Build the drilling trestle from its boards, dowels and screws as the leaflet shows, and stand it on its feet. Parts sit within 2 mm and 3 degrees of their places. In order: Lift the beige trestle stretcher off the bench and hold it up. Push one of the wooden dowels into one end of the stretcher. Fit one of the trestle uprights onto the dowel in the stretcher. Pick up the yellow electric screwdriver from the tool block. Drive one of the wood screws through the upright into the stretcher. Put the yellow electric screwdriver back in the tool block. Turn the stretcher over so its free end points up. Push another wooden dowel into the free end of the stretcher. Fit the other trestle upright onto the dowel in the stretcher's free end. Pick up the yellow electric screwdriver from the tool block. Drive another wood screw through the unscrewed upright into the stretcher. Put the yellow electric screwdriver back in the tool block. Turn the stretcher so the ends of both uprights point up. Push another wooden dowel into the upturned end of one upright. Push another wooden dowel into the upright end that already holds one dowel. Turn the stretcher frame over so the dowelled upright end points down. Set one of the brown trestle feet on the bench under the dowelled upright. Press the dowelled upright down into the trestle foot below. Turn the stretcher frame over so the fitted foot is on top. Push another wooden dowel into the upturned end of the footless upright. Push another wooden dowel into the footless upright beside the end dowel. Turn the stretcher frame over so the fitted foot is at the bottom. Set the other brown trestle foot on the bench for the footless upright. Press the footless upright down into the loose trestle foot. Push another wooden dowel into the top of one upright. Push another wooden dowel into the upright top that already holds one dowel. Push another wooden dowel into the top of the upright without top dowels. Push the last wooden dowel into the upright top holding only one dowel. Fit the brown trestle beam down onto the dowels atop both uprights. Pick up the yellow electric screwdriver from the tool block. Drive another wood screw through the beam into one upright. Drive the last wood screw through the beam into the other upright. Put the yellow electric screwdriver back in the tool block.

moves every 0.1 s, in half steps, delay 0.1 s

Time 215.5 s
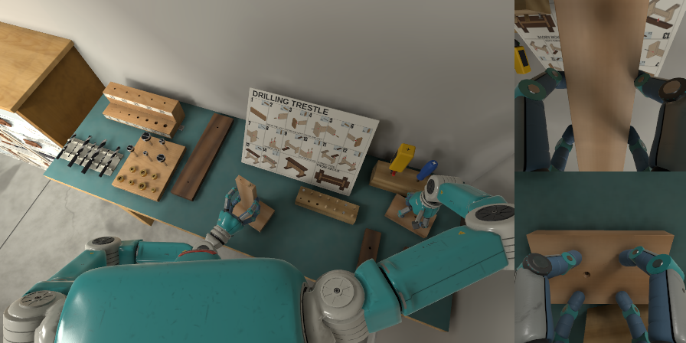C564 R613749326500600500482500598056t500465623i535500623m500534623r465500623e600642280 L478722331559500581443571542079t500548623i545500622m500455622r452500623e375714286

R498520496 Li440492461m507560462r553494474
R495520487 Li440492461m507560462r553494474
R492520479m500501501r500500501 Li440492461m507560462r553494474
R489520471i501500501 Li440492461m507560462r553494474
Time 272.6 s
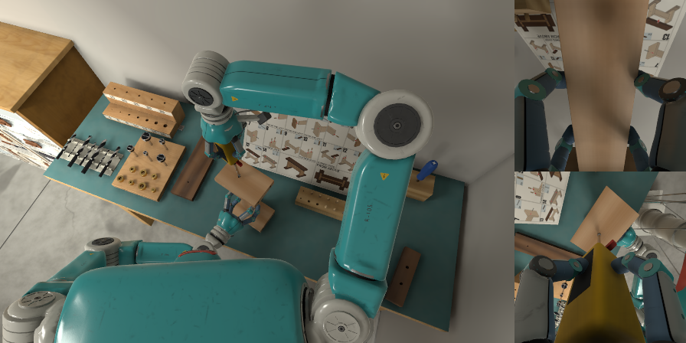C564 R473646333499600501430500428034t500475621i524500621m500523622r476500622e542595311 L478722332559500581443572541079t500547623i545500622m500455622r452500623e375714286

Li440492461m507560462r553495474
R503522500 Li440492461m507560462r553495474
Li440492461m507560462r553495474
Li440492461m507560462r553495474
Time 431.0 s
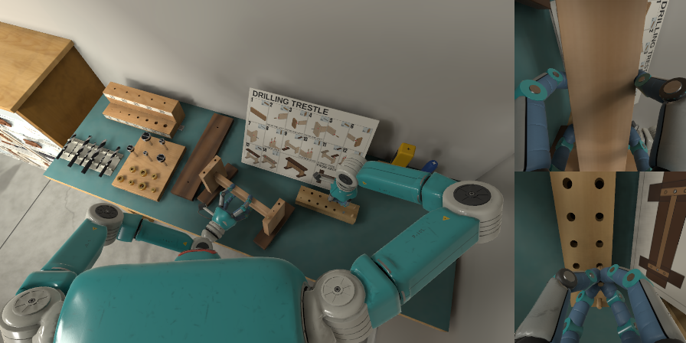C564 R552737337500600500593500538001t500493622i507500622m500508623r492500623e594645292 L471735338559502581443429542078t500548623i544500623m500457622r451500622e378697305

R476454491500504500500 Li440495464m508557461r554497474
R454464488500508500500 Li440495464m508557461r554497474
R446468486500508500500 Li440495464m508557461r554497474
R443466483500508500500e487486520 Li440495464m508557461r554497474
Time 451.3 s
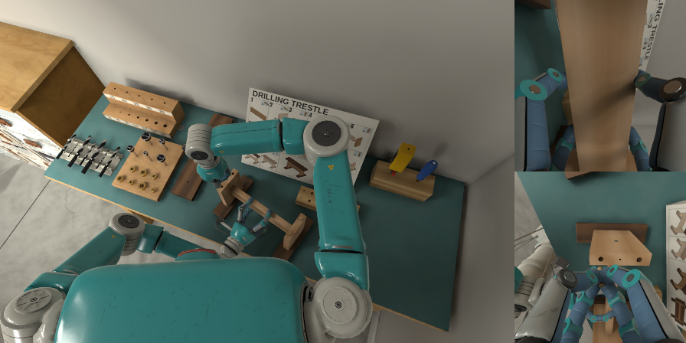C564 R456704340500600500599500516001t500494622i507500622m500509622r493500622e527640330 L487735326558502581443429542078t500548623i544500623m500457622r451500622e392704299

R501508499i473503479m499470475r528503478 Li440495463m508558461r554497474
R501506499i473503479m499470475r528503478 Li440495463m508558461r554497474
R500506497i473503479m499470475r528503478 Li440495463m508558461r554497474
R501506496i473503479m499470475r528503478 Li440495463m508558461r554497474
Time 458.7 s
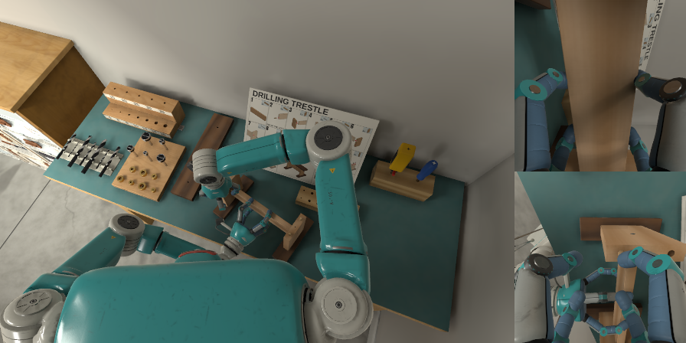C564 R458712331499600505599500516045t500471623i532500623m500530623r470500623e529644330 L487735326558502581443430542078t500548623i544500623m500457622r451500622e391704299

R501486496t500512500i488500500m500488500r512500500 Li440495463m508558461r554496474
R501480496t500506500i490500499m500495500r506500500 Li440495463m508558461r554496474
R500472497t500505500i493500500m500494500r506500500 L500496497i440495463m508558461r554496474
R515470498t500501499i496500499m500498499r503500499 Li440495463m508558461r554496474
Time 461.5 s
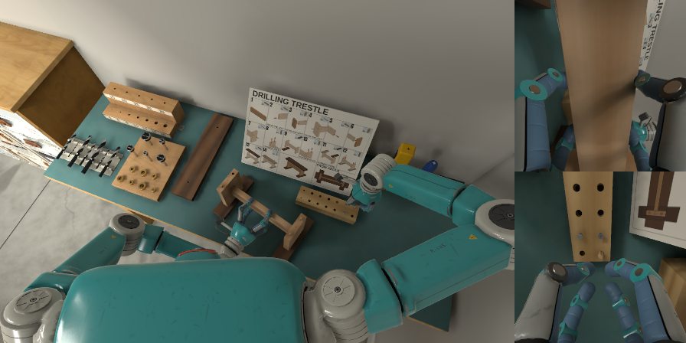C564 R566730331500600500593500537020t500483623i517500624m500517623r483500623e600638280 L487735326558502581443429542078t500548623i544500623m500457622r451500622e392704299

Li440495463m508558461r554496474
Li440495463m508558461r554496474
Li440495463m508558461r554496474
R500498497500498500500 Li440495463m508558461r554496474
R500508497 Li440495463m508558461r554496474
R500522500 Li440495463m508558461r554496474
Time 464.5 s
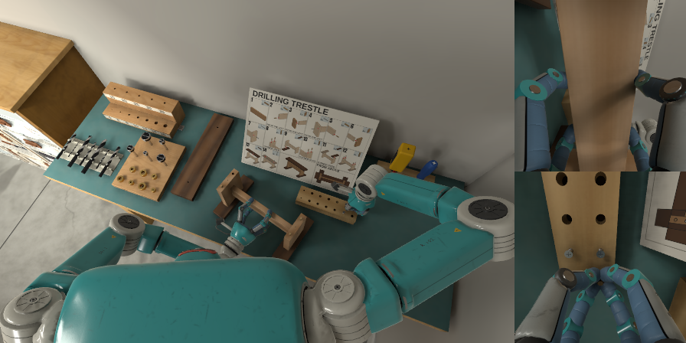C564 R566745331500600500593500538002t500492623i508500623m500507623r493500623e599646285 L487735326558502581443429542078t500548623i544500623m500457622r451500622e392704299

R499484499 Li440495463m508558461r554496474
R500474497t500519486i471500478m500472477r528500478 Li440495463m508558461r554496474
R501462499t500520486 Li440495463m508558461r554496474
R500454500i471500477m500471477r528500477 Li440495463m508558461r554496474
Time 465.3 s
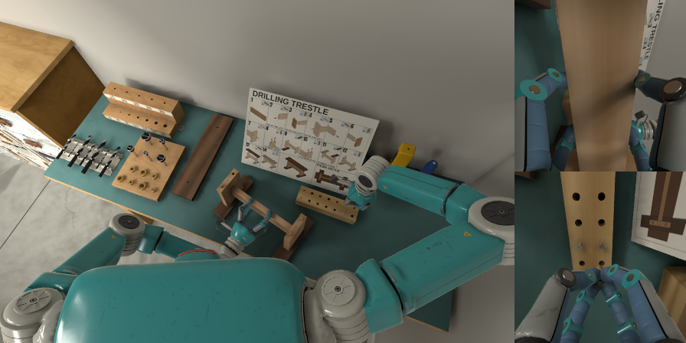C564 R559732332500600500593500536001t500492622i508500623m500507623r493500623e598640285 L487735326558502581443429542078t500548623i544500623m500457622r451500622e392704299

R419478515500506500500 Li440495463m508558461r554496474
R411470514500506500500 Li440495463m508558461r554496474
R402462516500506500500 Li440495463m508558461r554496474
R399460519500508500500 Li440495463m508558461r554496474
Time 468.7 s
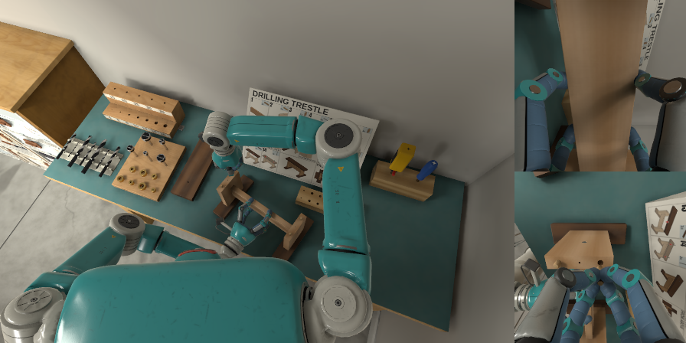C564 R465707351500600500599500515001t500492622i508500623m500507623r493500623e534643330 L487735326558502581443429542078t500548623i544500623m500457622r451500622e392704299

R499506499t501520485i471499477m502471475r528499477 Li440495463m508558461r554496474
R499508499t501520485i471499477m502471475r528499477 Li440495463m508558461r554496474
R500508497t501520485i471499477m502471475r528499477 Li440495463m508558461r554496474
R500508497t501520486i471498478m502471476r528499477 Li440495463m508558461r554496474
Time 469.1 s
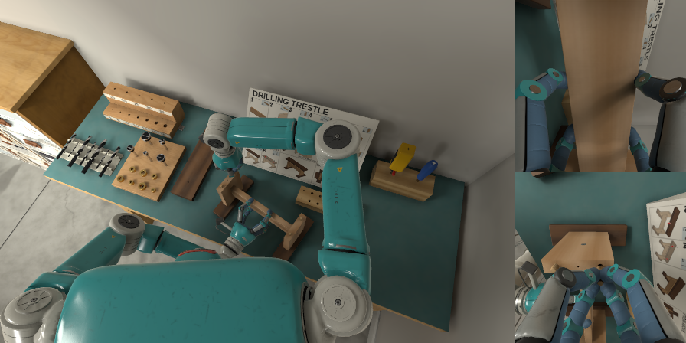C564 R465710351500600500599500515001t500492622i508500623m500507623r493500623e534645330 L487735326558502581443429542078t500548623i544500623m500457622r451500622e392704299

R500508497t501520486i471498478m502471476r528498477 Li440495463m508558461r554496474
R500508497t501520486i471498478m502471476r528498477 Li440495463m508558461r554496474
R500512497t501520486i471498478m502471476r528498478 Li440495463m508558461r554496474
R500514497t501520486i471498478m502471476r528498478 Li440495463m508558461r554496474
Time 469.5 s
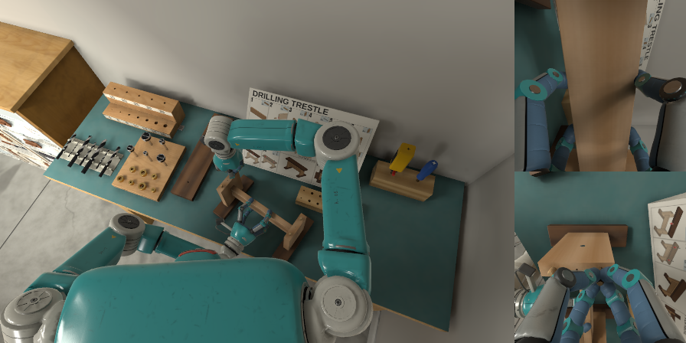C564 R465711351499600500599500514001t500492622i508500623m500507623r493500623e534645330 L487735326558502582443429542078t500548623i544500623m500457622r451500622e392704299

R500512497t501520486i471498478m502471476r528498478e497502500 Li440495463m508558461r554496474
R501496499t501520486i471498478m502471476r528498478 Li440495463m508558461r554496474
Rt501520486i471498478m502471476r528498478 Li440495463m508558461r554496474
Rt501521485i471498477m502471476r528498477 Li440495463m508558461r554496474
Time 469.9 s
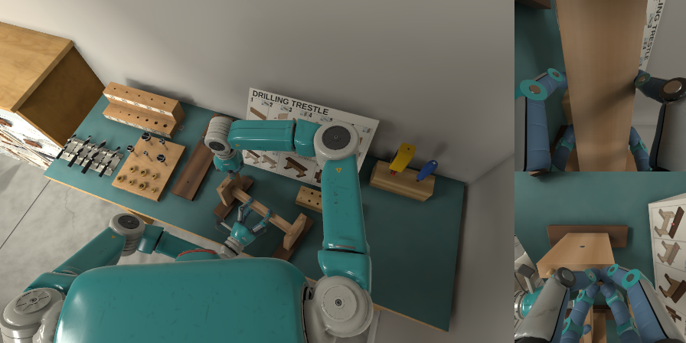C564 R465712351500600500599500515001t500492622i508500623m500507623r493500623e533645330 L487735326558502581443429542078t500548623i544500623m500457622r451500622e392704299

Rt501521485i471498477m502471476r528498477 Li440495463m508558461r554496474
Rt501521485i471498477m502471476r528498477 Li440495463m508558461r554496474
Ri471498478m502471476r528498478 Li440495463m508558461r554496474
Rt500513492i481499488m502481487r518499488 Li440495463m508558461r554496474
R500498497t500502499i496500498m500496498r503500498 Li440495463m508558461r554496474
Rt500499500i501500500m500501500r499500500 Li440495463m508558461r554496474
Rt500498500i502500500m500502500r498500500 Li440495463m508558461r554496474
R499498499t500497500i503500500m500503500r497500500 Li440495463m508558461r554496474
R499496499t500494499i507500499m500507499r493500499 Li440495463m508558461r554496474
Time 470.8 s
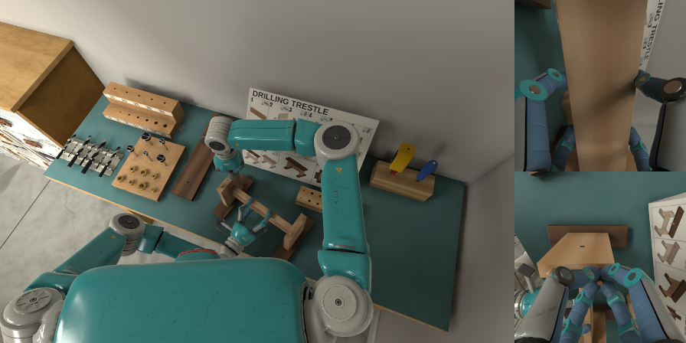C564 R465712351500600500599500514007t500489623i510500623m500510623r490500623e533645330 L487735326558502581443429542078t500548623i544500623m500457622r451500622e392704299

R500490497t500485500i515500499m500517499r483500499 Li440495463m508558461r554496474
R500480497t500478500i522500500m500523500r477500500 Li440495463m508558461r554496474
R501474499t500481501i520500501m500521501r480500501 Li440495463m508558461r554496474
R506476500 Li440495463m508558461r554496474
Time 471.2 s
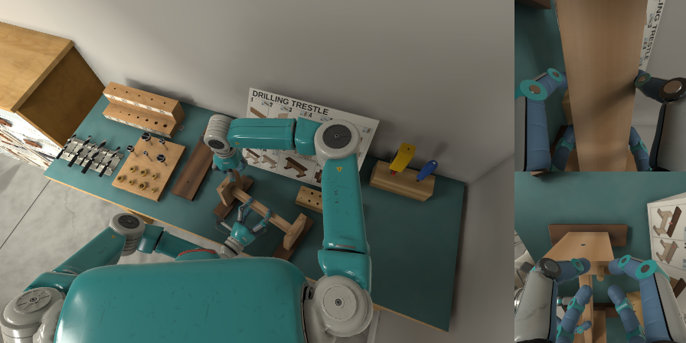C564 R465709351500600500599500515045t500470623i528500623m500528623r471500623e534643330 L487735326558502581443429542078t500548623i544500623m500457622r451500622e392704299

R513480501i507500500 Li440495463m508558461r554496474
R520488502r497500500 Li440495463m508558461r554496474
R526494502 Li440495463m508558461r554496474
R527496500 Li440495463m508558461r554496474
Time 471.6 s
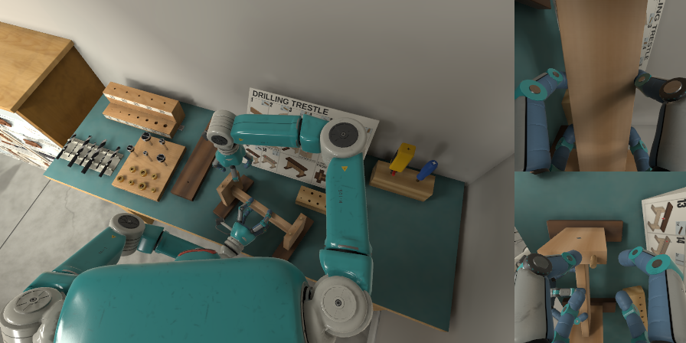C564 R469707352499600500599500515056t500465623i535500623m500535623r465500623e538642329 L487735326558502581443429542078t500548623i544500623m500457622r451500622e392704299

R524498500 Li440495463m508558461r554496474
R518500501 Li440495463m508558461r554496474
R511500499 Li440495463m508558461r554496474
Li440495463m508558461r554496474
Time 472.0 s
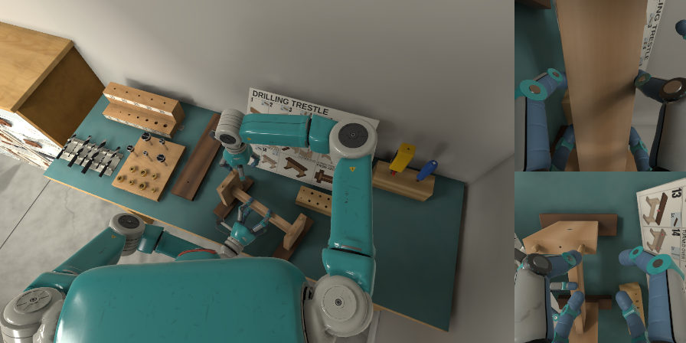C564 R473707352499600500599500515056t500465623i535500623m500535623r465500623e541642329 L487735326558502581443429542078t500548623i544500623m500457622r451500622e392704299

Li440495463m508558461r554496474
Li440495463m508558461r554496474
Li440495463m508558461r554496474
R501500499 Li440495463m508558461r554496474
R501504499 Li440495463m508558461r554496474
R503508497 Li440495463m508558461r554496474
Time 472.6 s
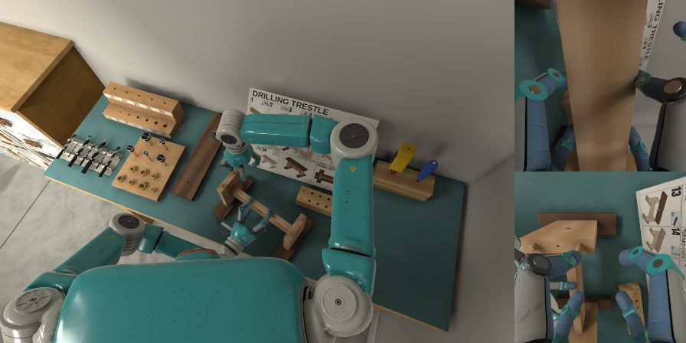C564 R474707352500600500599500515056t500465623i535500623m500535623r465500623e541642329 L487735326558502581443429542078t500548623i544500623m500457622r451500622e392704299

R501510496 Li440495463m508558461r554496474
R500512497 Li440495463m508558461r554496474
R501518499 Li440495463m508558461r554496474
R504524498 Li440495463m508558461r554496474
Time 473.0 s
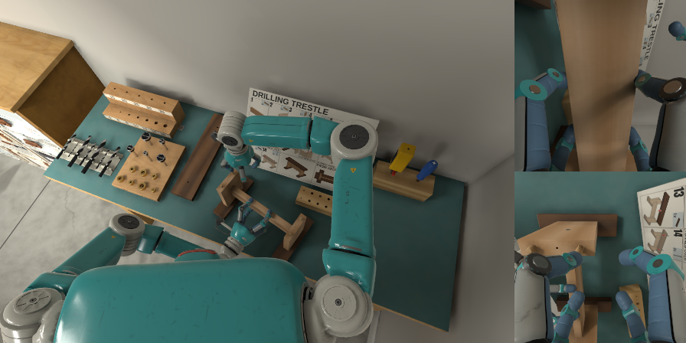C564 R473709352498600501599502515055t500467622i535500623m500535623r465500623e542643329 L487735326558502581443429542078t500548623i544500623m500457622r451500622e392704299

R504528498498502496500t500497501 Li440495463m508558461r554496474
R504530498 Li440495463m508558461r554496474
R506534500t500496502 Li440495463m508558461r554496474
R507536498t500495503 Li440495463m508558461r554496474
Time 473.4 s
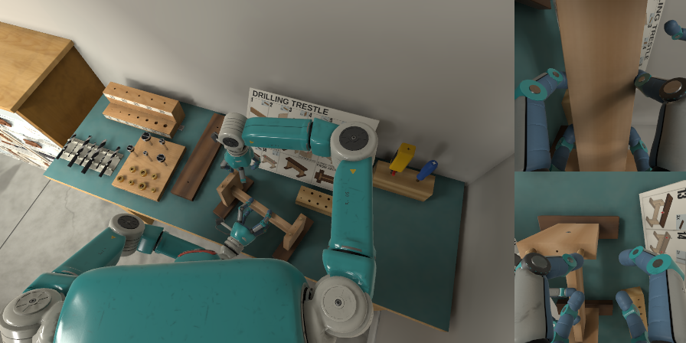C564 R473711352497600500599503514053t500469621i535500623m500535623r465500623e542645329 L487735326558502581443429542078t500548623i544500623m500457622r451500622e392704299

R507536498t500494504 Li440495463m508558461r554496474
R508536500t500493504 Li440495463m508558461r554496474
Rt500491504 Lt500457484i440495463m508558461r554496474
Rt500490505 Li440495463m508558461r554496474
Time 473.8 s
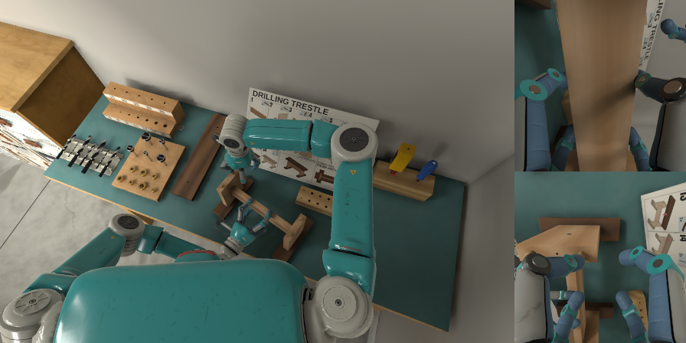C564 R473712352495600501599504515052t500469621i535500623m500535623r465500623e542645329 L487735326558502581443429542078t500548623i544500623m500457622r451500622e392704299

R510534498t500489505 Li440495463m508558461r554496474
Rt500489505 Li440495463m508558461r554496474
Rt500488505 Li440495463m508558461r554496474
R507536498 Li440495463m508558461r554496474
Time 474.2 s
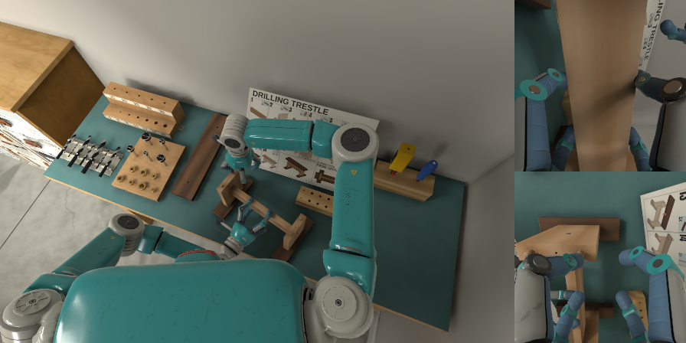C564 R473712352495600501599505514053t500468622i535500623m500535623r465500623e543645329 L487735326558502581443430542078t500548622i544500623m500457622r451500622e392704299

R507540498t500487504 Li440495463m508558461r554496474
R507542498 Li440495463m508558461r554496474
R507542498t500486504 Li440495463m508558461r554496474
R507544498t500485504 Li440495463m508558461r554496474
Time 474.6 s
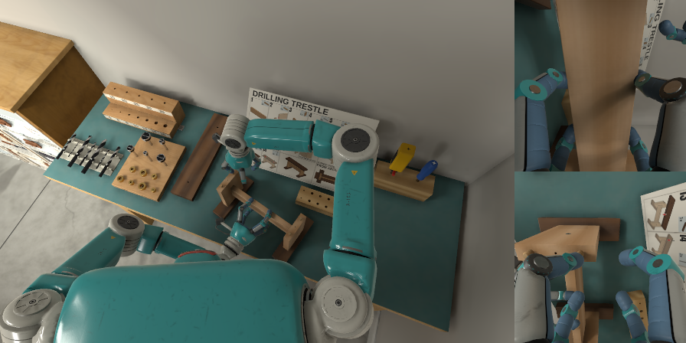C564 R473712352495600501599505515054t500468622i535500623m500535623r465500623e543646328 L487735326558502581443430542078t500548622i544500623m500457622r451500622e392704299

Li440495463m508558461r554496474
R507544498t500484504 Li440495463m508558461r554496474
Li440495463m508558461r554496474
Li440495463m508558461r554496474
Li440495463m508558461r554496474
Li440495463m508558461r554496474
R506534497 L500498500t500472494i457496484m504545480r537498490
R506510497 L501500499t500495500i492499500m501508500r507499500
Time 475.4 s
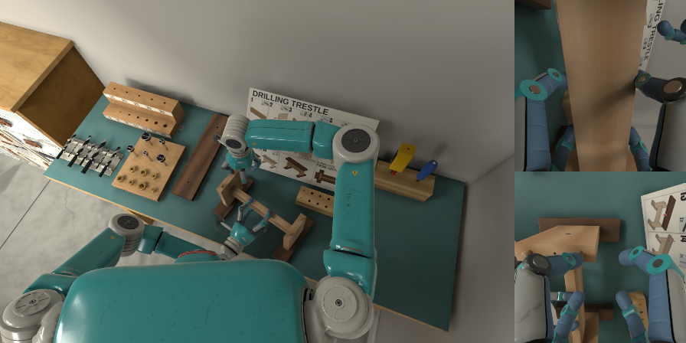C564 R473712352494600501599506515054t500467622i535500623m500535623r465500623e543646328 L487735326558502581443430542078t500548622i544500623m500457622r451500622e391704299

R504492498t500485503 Lt500501500i501500500m500499500r499500500
R499486499 L500498500t500502500i502500500m500498500r498500500
R497474497t500503499 L500496500t500502500i503500500m500497500r498500500
R501466496t500510498 Lt500505500i507500500m500493500r496500500
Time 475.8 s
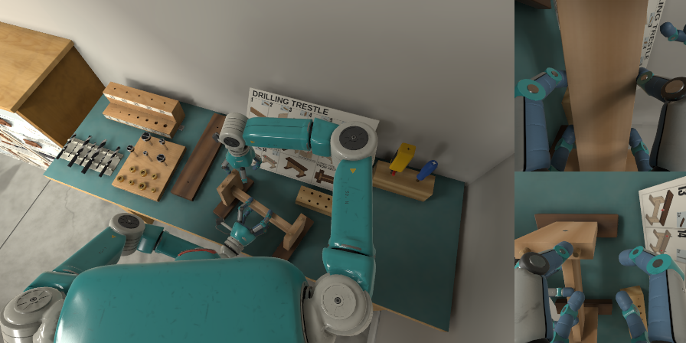C564 R474710353499600500599501514069t500453626i535500623m500535623r465500623e542643329 L487735326558502581443430543085t500552622i548500623m500453623r447500622e392704299

R501458499t500511498 L499496499t500513500i516500500m500483500r487500501
R500454500t500508498 Lt500521499i527500498m500472498r479500500
R500458497 L498498496t500517500i522500499m500477499r483500501
R500470497 L495498490i512500499m500488499r491500500
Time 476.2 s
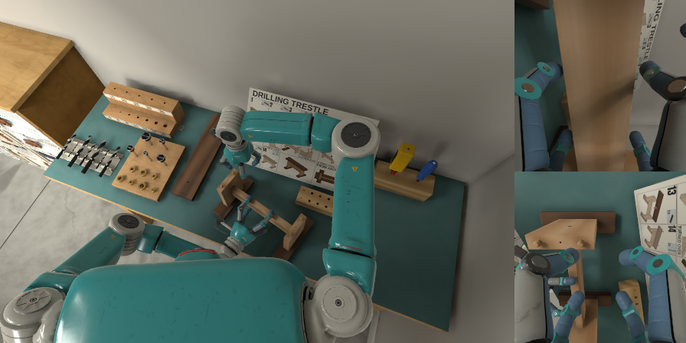C564 R474702352500600500599500514058t500464623i535500623m500535623r465500623e542639328 L487734326558502581443430542121t500568623i567500623m500433623r432500623e392704299

R501482499 L489498482t500502501i502500501m500499501
L480498471i498500501
L471498466r501500500
L466494466500502503500
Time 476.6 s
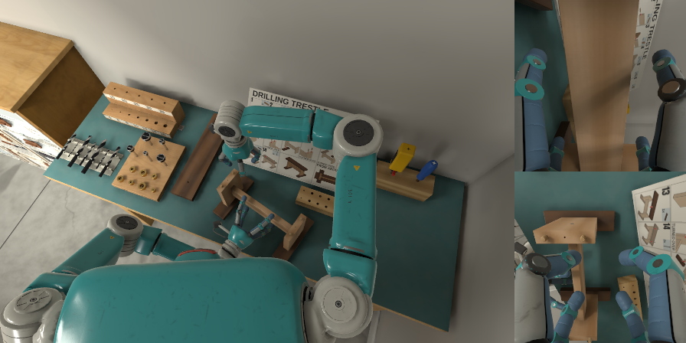C564 R474699352500600500599500514057t500465623i535500623m500535623r465500623e542638328 L484734322558502581443430542126t500573623i574500623m500426623r427500623e389705299

L461488475503504506500
L456484489503506508500
L451480504503508511500e451466531
L445478513504512514500e445452537
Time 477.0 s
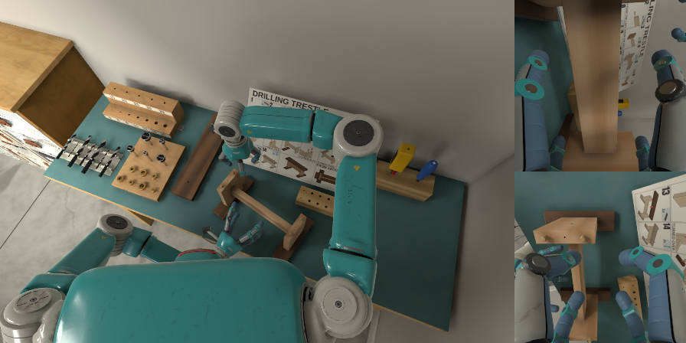C564 R474699352500600500599500514057t500465623i535500623m500535623r465500623e542638328 L474732317561504579448426543126t500573623i573500623m500427623r427500623e378701302

L439472520505514515500e437438537
L430466523508516518500e428422535
L425456526510518522500e422404532
L425440526508520524500e418384528
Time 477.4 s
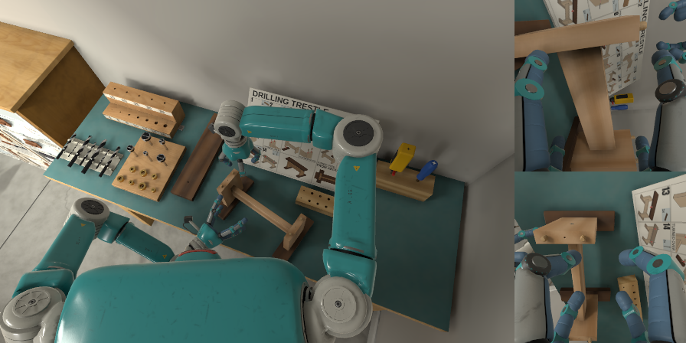C564 R474699352500600500599500514057t500465623i535500623m500535623r465500623e542638328 L460726322568509572464418544126t500573623i573500623m500427623r427500623e362684310

L426426525510522522500e420368519
L433416523511524524500
L439410520512524522500
L439406520512524522500
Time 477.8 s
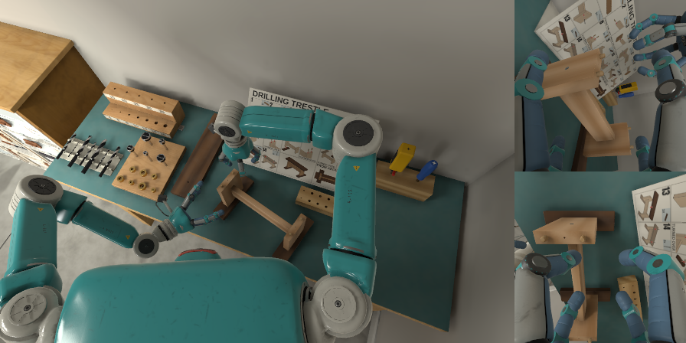C564 R474699352500600500599500514057t500465623i535500623m500535623r465500623e542638328 L445710328578517561487410542126t500573623i573500623m500427623r427500623e346654311

L439406520512524522500e436364445
L440406521514526521500e436376425
L444410520514526518500e435408411
L450420517511522515500e441446411
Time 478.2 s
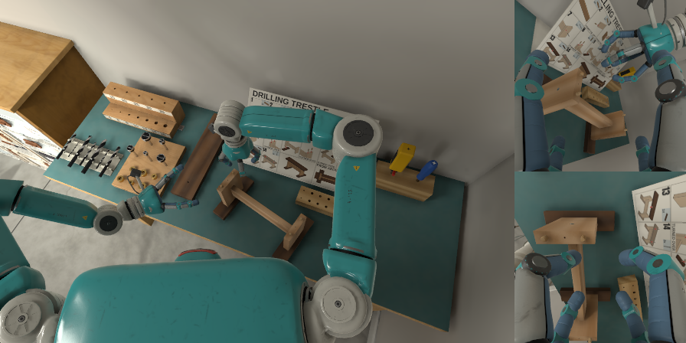C564 R474699352500600500599500514057t500465623i535500623m500535623r465500623e542638328 L432689332585524547508406533126t500573623i573500623m500427623r427500623e331627295

L455436513509518514500e455472424
L468458511508512510500
L483476506503506506500
L494488503
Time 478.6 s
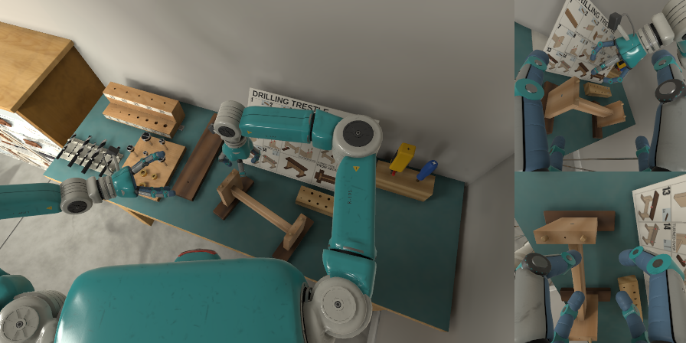C564 R474699352500600500599500514057t500465623i535500623m500535623r465500623e542638328 L424678335588528539520405525126t500573623i573500623m500427623r427500623e324623283

hold
hold
hold
hold
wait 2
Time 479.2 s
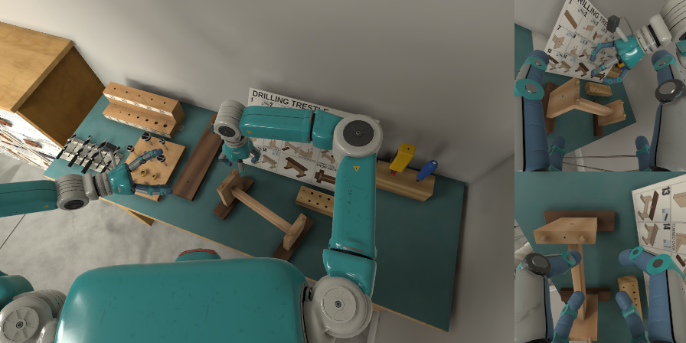C564 R474699352500600500599500514057t500465623i535500623m500535623r465500623e542638328 L424677335588529538520405525126t500573623i573500623m500427623r427500623e324622283

L500498497
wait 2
B500500502
B500500509
B500500520
R497496497 B500500533
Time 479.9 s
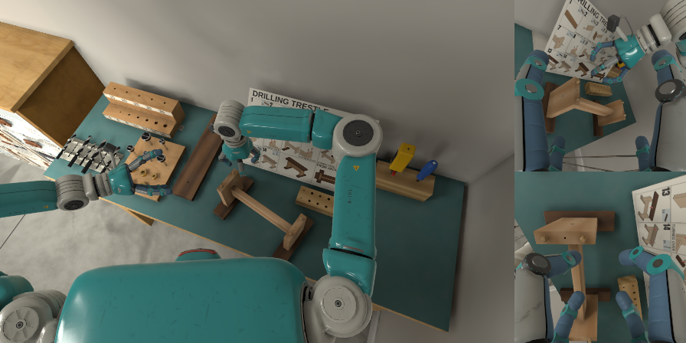C564 R473699353500600500599500515057t500465623i535500623m500535623r465500623e540638330 L422677335587529539520405525126t500573623i573500623m500427623r427500623e323622280

B500501544
L498498496 B500503552
B500505560
R499500501500498500500 B500506567
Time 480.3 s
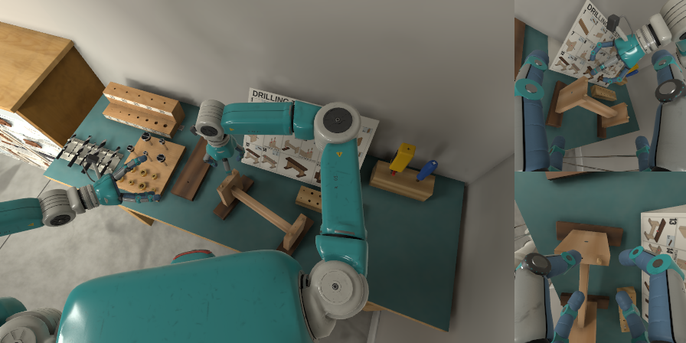C564 R458699353500600500596500529057t500465623i535500623m500535623r465500623e526638342 L411677328581529551516405528126t500573623i573500623m500427623r427500623e320622259

R499498499 B500508571
L499498499 B500511573
B501513575
B502516574
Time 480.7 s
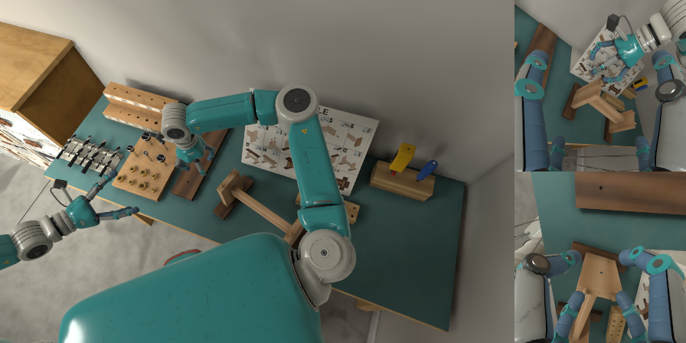C564 R435699351500600500587500550057t500465623i535500623m500535623r465500623e503638356 L395677316568529568510405531126t500573623i573500623m500427623r427500623e322622228

L500498500501500501500 B502518568
B501521559
B501523553
L500496500 B501525549
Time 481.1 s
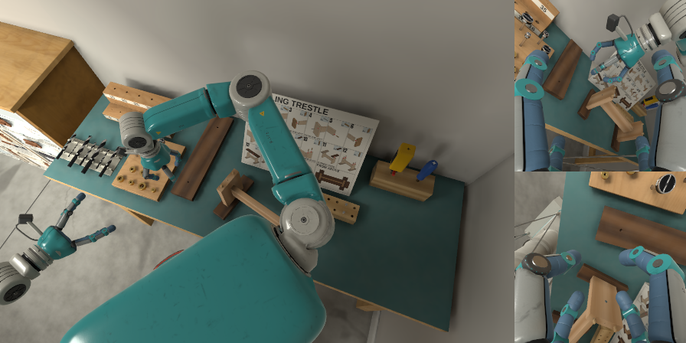C564 R413699345500600500574500567057t500465623i535500623m500535623r465500623e480638364 L381677303551529581503405531126t500573623i573500623m500427623r427500623e328623201

L497498500 B500527538
B499529527
B499530521
B499531511
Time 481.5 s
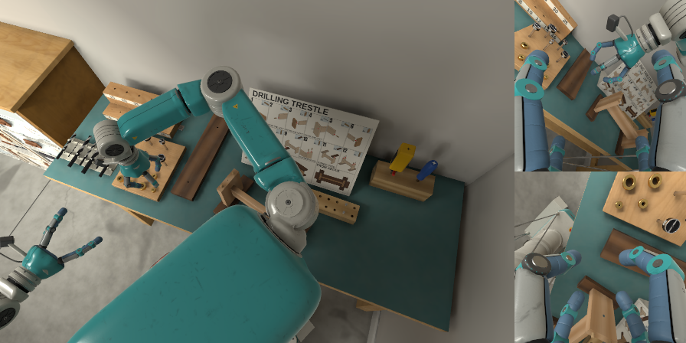C564 R402699341500600500566500575057t500465623i535500623m500535623r465500623e470638366 L375677296543529586500405532126t500573623i573500623m500427623r427500623e332623192

hold
R503498500500502500500
hold
hold
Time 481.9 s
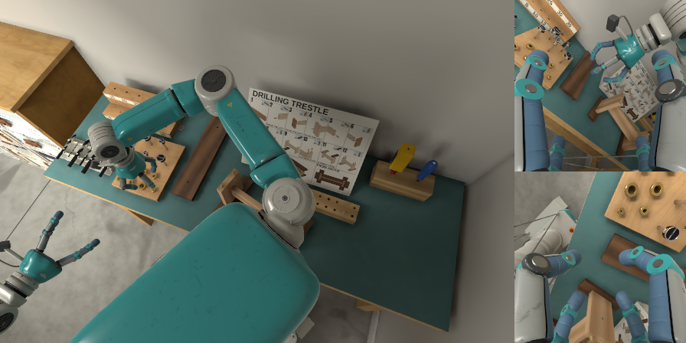C564 R400699341500600500565500576057t500465623i535500623m500535623r465500623e468638367 L374677294541529587499405532126t500573623i573500623m500427623r427500623e333623190

hold
hold
L501498501
hold
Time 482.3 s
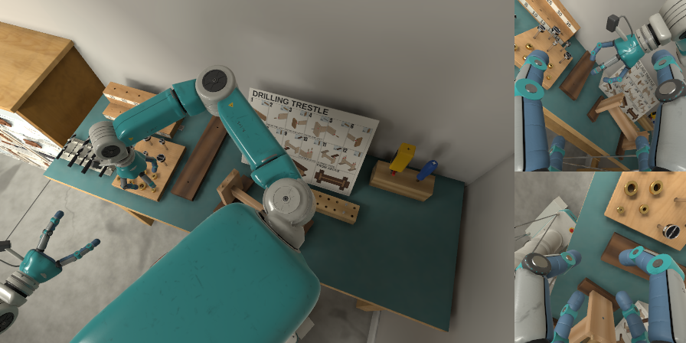C564 R401699341500600500566500575057t500465623i535500623m500535623r465500623e468638367 L374677295541529586500405532126t500573623i573500623m500427623r427500623e333623190

hold
R504500504500496500500t500498500i503500500m500503500r497500500 B500500500
R509506514500492500500t500489500i511500500m500511500r489500500
R517516532500484500500t500481500i519500500m500519500r481500500
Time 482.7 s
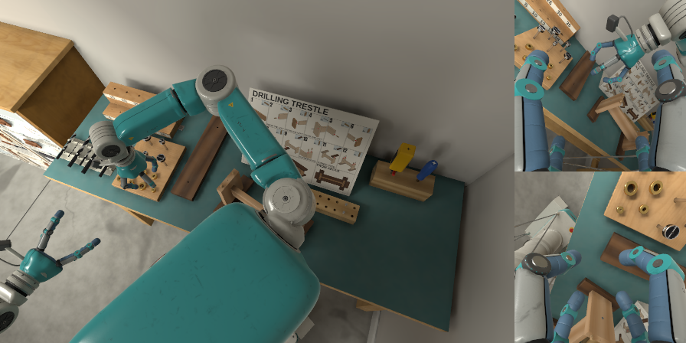C564 R402699343500600500565500576059t500464623i536500623m500536623r464500623e469638368 L374677296542529586500405532126t500573623i573500623m500427623r427500623e332623192

R523522540500476500500t500475500i525500500m500525500r475500500 L501496496
R530526544500468500500t500473500i528500500m500528500r472500500 L504494490
R534532555500466500500t500474496i529500495m500529495r471500495
R534536563500466500500t500480494i523500493m500523493r477500493 L500498503
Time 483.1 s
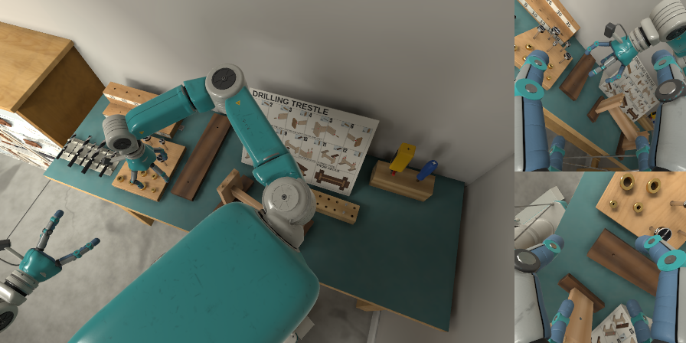C564 R407705351500600500548500588116t500435624i564500624m500564624r436500624e477642372 L374677294541529586500405532126t500573623i573500623m500427623r427500623e333622190

R534536563500466500500t500486494i514500494r486500494
R534532561500466500500
R538530559500466500500 L506498497
R537534561500464500500t500500499
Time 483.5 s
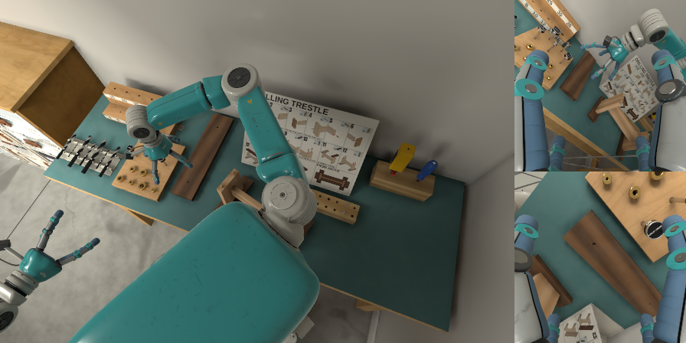C564 R414713365500600500524500597126t500417618i582500618m500581618r419500618e485646375 L374677294541529587500405532126t500573623i573500623m500427623r427500623e333623190

R534536563500464500500t500501500 L501498501
R531532561500466500500
R532528554500468500500
R529526548501472501500
